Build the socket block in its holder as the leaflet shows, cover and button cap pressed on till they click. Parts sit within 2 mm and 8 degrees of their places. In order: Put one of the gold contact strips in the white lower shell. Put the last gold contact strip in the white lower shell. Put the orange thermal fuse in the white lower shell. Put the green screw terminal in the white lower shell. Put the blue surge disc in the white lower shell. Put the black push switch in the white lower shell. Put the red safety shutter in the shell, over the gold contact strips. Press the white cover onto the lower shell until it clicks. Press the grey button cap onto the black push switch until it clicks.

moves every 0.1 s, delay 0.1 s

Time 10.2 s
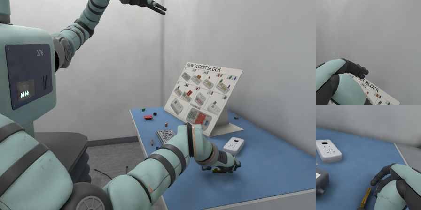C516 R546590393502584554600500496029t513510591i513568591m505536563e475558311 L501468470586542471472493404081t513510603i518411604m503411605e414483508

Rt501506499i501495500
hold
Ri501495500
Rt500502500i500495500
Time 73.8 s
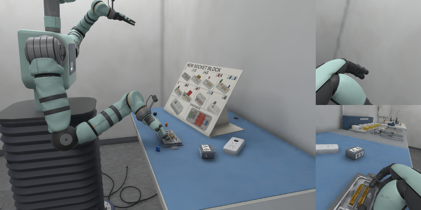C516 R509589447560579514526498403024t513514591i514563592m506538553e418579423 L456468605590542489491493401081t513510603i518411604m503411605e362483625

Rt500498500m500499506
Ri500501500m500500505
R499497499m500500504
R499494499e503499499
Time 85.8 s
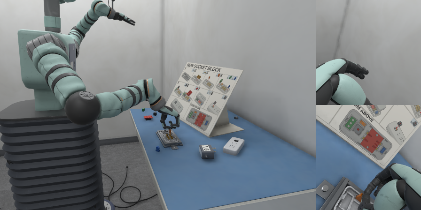C516 R512585457500600501599500513000t515533591i516543591m505537562e450541389 L456468604590542489491493401081t513510603i518411604m503411605e362483625

Rt500500499
Rt501502499i501497499m500500498
Rm500500497
hold
R500500500t500502499m500500497
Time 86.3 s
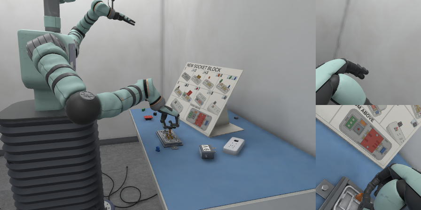C516 R512585457500600500599500513000t515533591i516543592m505537561e451541389 L456468604590542489491493401081t513510603i518411604m503411605e362483625

R499503500
R499504499m500500498
R499504499t500504498i500496498
R499505499t501508496i501493495m500500499
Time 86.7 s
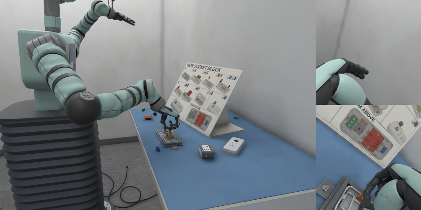C516 R512586457500600500599500513000t515534590i517542591m505537558e450542389 L456468604590542489491493401081t513510603i518411604m503411605e362483625

R499505499t502511494i502490493m500500498
Ri502490494m500500497
R499504499t502510495
Rm500500498
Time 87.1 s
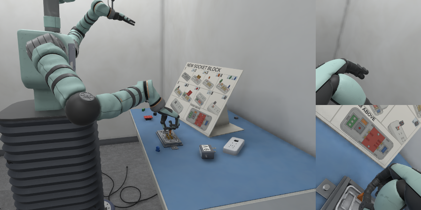C516 R512587457501600500599499513000t514534589i516542590m505537556e450542389 L455468605590542489491493401081t513510603i518411604m503411605e362483625

Rm500501498
hold
R499505498
R498508498
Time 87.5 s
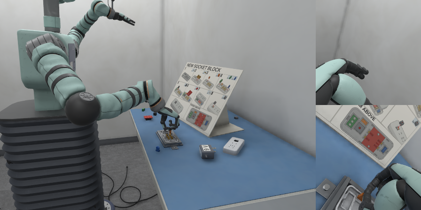C516 R512587457501600500599499513000t514534589i516542590m505538553e450542389 L455468604590542489491493401081t513510603i518411604m503411605e362483625

R498510498
R498510497
R498512497
hold
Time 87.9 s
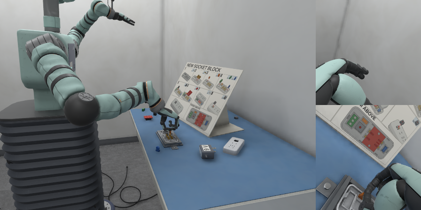C516 R512587457501600500599499513000t514534589i516542590m505538553e450542389 L455468605590542489491493401081t513510603i518411604m503411605e362483625

R498513497
Ri502491496
hold
hold
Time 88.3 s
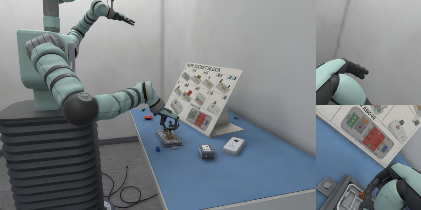C516 R512587457502600501599498513000t514534588i517542589m505538553e450543389 L455468605590542488491493401081t513510603i518411604m503411605e362483625

R499505498
R499500498
R499499498
R499498498i502491495
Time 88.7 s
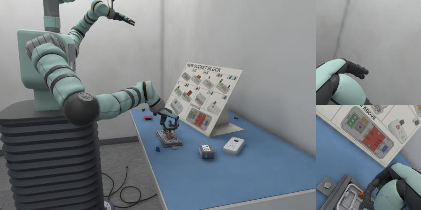C516 R512587457500600500599499513000t514534589i516542590m505538553e450542389 L456468605590542489491493401081t513510603i518411604m503411605e362483625

R499493498t501506497i501496497m500500502
R499488497t501498499i500505499m500497504
R499488491t500492501i498511501m500499508
R500490485t500491501i498511501m500500507
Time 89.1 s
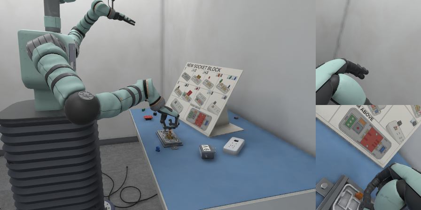C516 R512585456500600500599500513000t514534590i516543590m505537555e450541388 L456468604590542489491493401081t513510603i518411604m503411605e362483625

R500494488m500501505
hold
hold
hold
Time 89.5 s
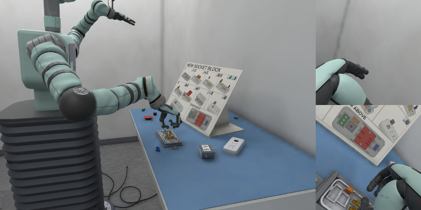C516 R512582451500600500599500513007t514525591i515553591m505537562e449538385 L456468604590542489491493401081t513510603i518411604m503411605e362483625

R499488501501498500500t500497500i500503500
R498476504502496500500t499493500i499507500
R495471515502493501500
R492472527503489501500t500496500
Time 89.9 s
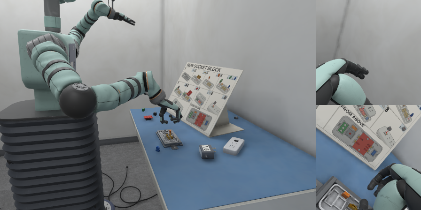C516 R512576453500600502598500518013t514521591i514558592m505537562e450535384 L456468604590542489491493401081t513510603i518411604m503411605e362483625

R488480537504486501500
R486490544505485501500
R486496547505484502500
R486498546505483502500
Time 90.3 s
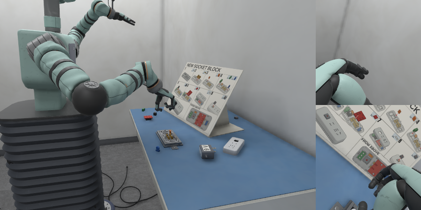C516 R506569471497600507592500538017t514519591i514560592m505537562e456535389 L456468604590542489491493401081t513510603i518411604m503411605e362483625

R486498545505483502500
R486498545505484503500
R487499544505484503500
R487499543504483503500
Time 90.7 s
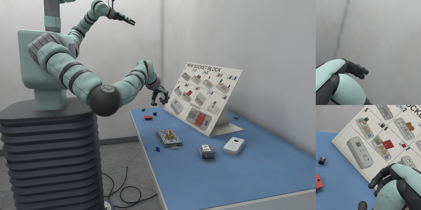C516 R500569491490599512580500560017t514519591i514560592m505537562e462539401 L456468604590542489491493401081t513510603i518411604m503411605e362483625

R487498543504483503500
R487499544504484503500
R487500544504484504500
R486502545504484504500e508509539
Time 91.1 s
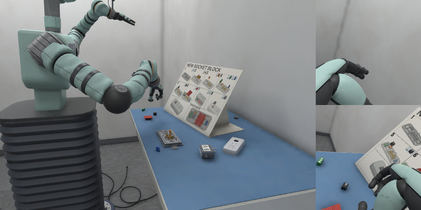C516 R493569511482597514562501579017t514519591i514561592m505537562e468542415 L456468604590542489491493401081t513510603i518411604m503411605e362483625

R486508545504484504500
R487513544503484504500
R488517540502486503500
R489521535502488503500
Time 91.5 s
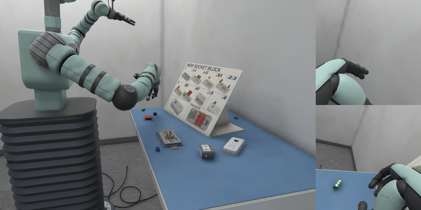C516 R487574532472595512540501592017t514519591i514561592m505537562e471545433 L456468605590542489491493401081t513510603i518411604m503411605e362483625

R491520527502491503500
R494516518502494502500
R497508508501497500500
hold
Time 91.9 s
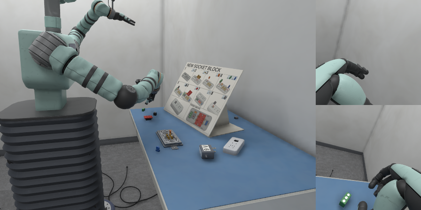C516 R483582543466594509528500596017t514519591i514561592m505537562e469548446 L456468605590542489491493401081t513510603i518411604m503411605e362483625

hold
hold
hold
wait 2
R500499498
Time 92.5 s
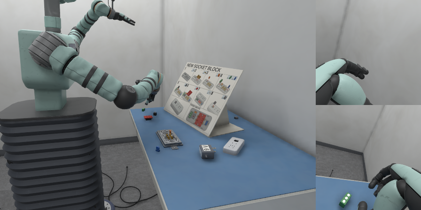C516 R483582543467594510528500596017t514519591i514561592m505537562e468548447 L456468605590542489491493401081t513510603i518411604m503411605e362483625

hold
R500498498
hold
hold
R492503500500501500500
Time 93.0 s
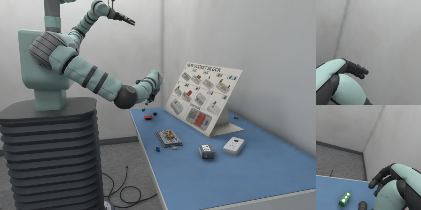C516 R483582543467594510528500596017t514519591i514561592m505537562e468548447 L456468605590542489491493401081t513510603i518411604m503411605e362483625

R485508501500502500500
R482512502500503500500
R483515502500503500500
R489514501501502500500
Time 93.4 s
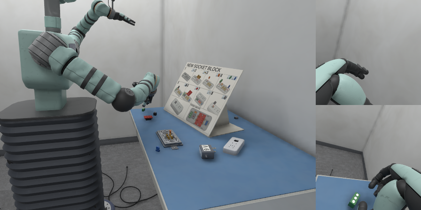C516 R478586543467594510531500595017t514519591i514561592m505537562e466551446 L456468605590542489491493401081t513510603i518411604m503411605e362483625

R496512499
R499506499
R500502499
hold
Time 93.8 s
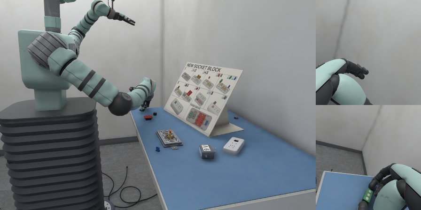C516 R476591544467594512532500595017t514519591i514561592m505537562e464554446 L456468605590542489491493401081t513510603i518411604m503411605e362483625

hold
Rt500503500i500497500
R499498498t501505500i501495500
Rt500505500
Rt500503500i500495500
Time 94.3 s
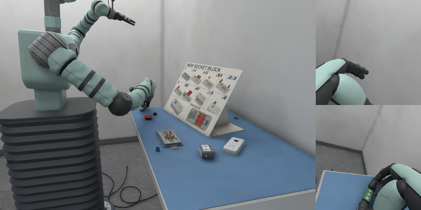C516 R476592544468594512532500595014t514521591i514558592m505537562e463554446 L456468605590542489491493401081t513510603i518411604m503411605e362483625

Ri500495500
Rt500497499i500499499
Rt500500499i501498499m500500499
Rt500504498i501496498m500500497
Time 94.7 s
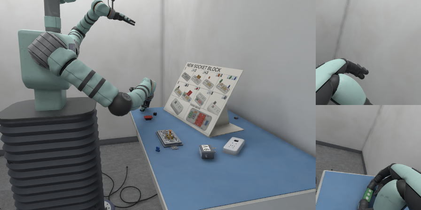C516 R476592544467594512532500595011t514522591i514554592m505537562e463554446 L456468605590542489491493401081t513510603i518411604m503411605e362483625

R499498499i501496498
R499496499t501506498i501494498m500500497
R500493499t501506498m500500497
R500490499
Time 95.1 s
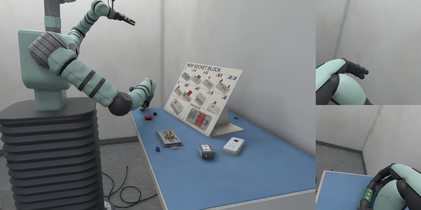C516 R476591544468594512532500595009t514523590i515554591m505537559e464554446 L456468605590542489491493401081t513510603i518411604m503411605e362483625

R499487499m500500497
R499485499
R499484499
R499490499t500505498m500500498
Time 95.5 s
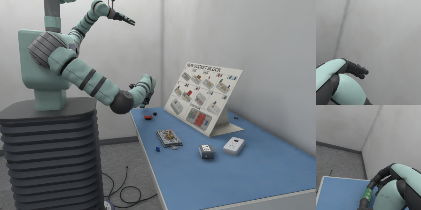C516 R476586544468594512532499595009t515524590i515554592m505537556e465552445 L456468605590542489491493401081t513510603i518411604m503411605e362483625

R499496499
hold
Rm500501498
R499496499500501500500
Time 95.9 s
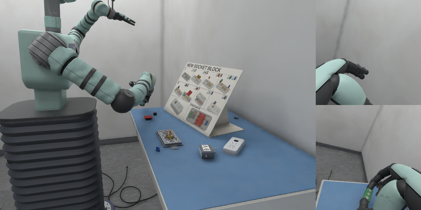C516 R476584544468594512532500595009t515524590i515554592m506537554e466551445 L456468605590542489491493401081t513510603i518411604m503411605e362483625

R499487498500503500500
R500477495500505500500
R504470485500508500500e506492487
R508469473500510500500
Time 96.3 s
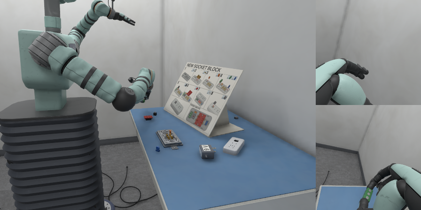C516 R476577542468594513538500592010t515524590i515554592m506538552e468549444 L456468605590542488491493401081t513510603i518411604m503411605e362483625

R512478462500512500500
R514488455500514500500
R515494452500514500500
R516498451500514501500
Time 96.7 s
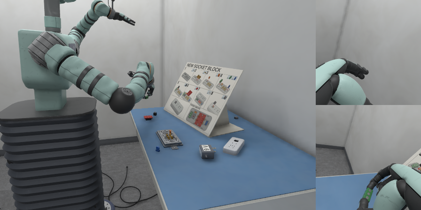C516 R483569525472594520556499583010t515524590i515554592m506538552e469547429 L456468604590542488490493401081t513510603i518411604m503411605e362483625

R516499451500515501500e486500460
R515500451499515500500
R515500452499515500500
R515499452500515500500
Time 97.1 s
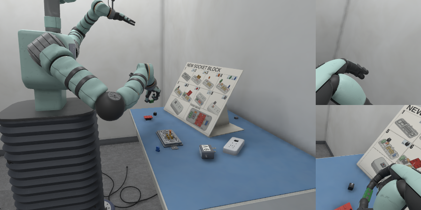C516 R491569504477594525573500568010t515524590i515554592m506538552e463546410 L456468605590542488490493401081t513510603i518411604m503411605e362483625

R515499452500515500500
R515499452500515500500
R515500452499515500500e479492472
R515501453499515500500
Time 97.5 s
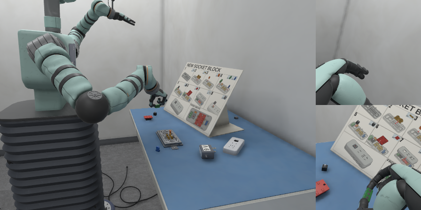C516 R499569483483594531587500549010t515524590i515554592m506538552e455542394 L456468604590542488490493401081t513510603i518411604m503411605e362483625

R515507454500514500500
R513515457500513500500
R509526468499512500500
R505533481499510500500
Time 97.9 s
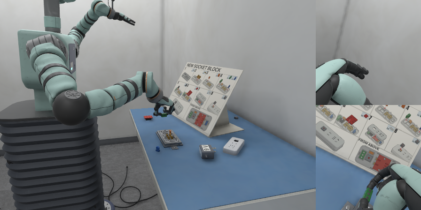C516 R506575464490594533595500530010t515524590i515554592m506538552e445539383 L456468604590542488490493401081t513510603i518411604m503411605e362483625

R502530491500507500500
R500522498
R499511500499501499500
hold
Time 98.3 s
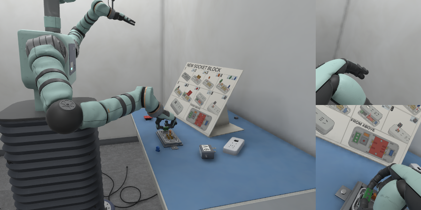C516 R507587461492594534598500522010t515524590i515554592m506538552e440546384 L456468604590542489491493401081t513510603i518411604m503411605e362483625

hold
hold
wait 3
R499498501
hold
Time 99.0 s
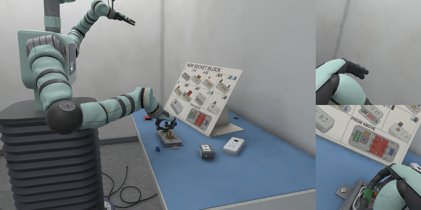C516 R507587461493594533598500521010t515524590i515554592m506538552e440546384 L456468604590542489491493401081t513510603i518411604m503411605e362483625

hold
hold
R500500499
R500501499
R499502500
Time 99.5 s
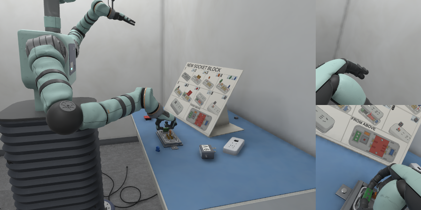C516 R507587461493594533598500521010t515524590i515554592m506538552e440546384 L456468604590542489491493401081t513510603i518411604m503411605e362483625

R499502500
R499502500
R499501500
R499500499
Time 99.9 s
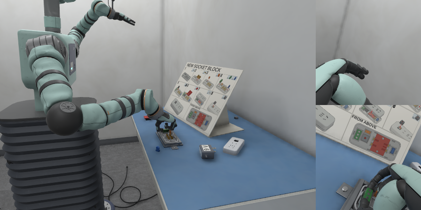C516 R507589461493594533598500521010t515524590i515554592m506538552e439547385 L456468604590542489491493401081t513510603i518411604m503411605e362483625

hold
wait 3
Rt500503499i500496498
Rt500501500i500499500
Rt500499500i500501500
